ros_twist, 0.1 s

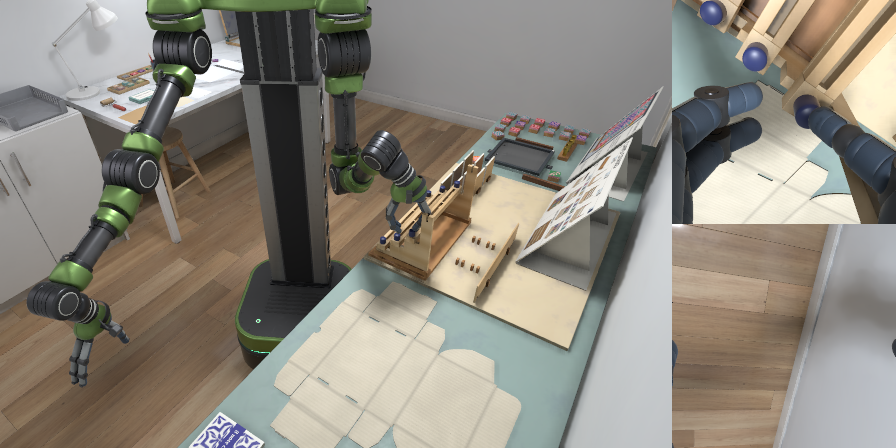R 690 -326 -9, 19 -3 -98, 96 -22 19, 126, tips 0 -75 146, 12 74 147, -12 74 147. L 339 406 171, 1 3 -100, -1 100 3, 27, tips 0 24 145, 12 -21 147, -12 -20 146. Base. Camera 1291 338 914, -78 -10 -61, -11 99 -3

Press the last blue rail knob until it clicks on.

right_twist: {linear: {x: 0.000, y: 0.000, z: 0.000}, angular: {x: 0.00, y: 0.00, z: 0.00}}
right_gripper: {position: 0.126}
right_thumb: {thumb_x: 0.000, thumb_y: 0.000, thumb_z: 0.000}
right_index: {index_x: 0.000, index_y: 0.000, index_z: 0.000}
right_middle: {middle_x: 0.000, middle_y: 0.000, middle_z: 0.000}
left_twist: {linear: {x: 0.001, y: -0.001, z: -0.004}, angular: {x: 0.00, y: 0.00, z: 0.00}}
left_gripper: {position: 0.026}
left_thumb: {thumb_x: 0.000, thumb_y: -0.006, thumb_z: 0.014}
left_index: {index_x: 0.000, index_y: 0.000, index_z: 0.000}
left_middle: {middle_x: 0.000, middle_y: 0.000, middle_z: 0.000}
cmd_vel: {linear: {x: 0.000, y: 0.000}, angular: {z: 0.00}}
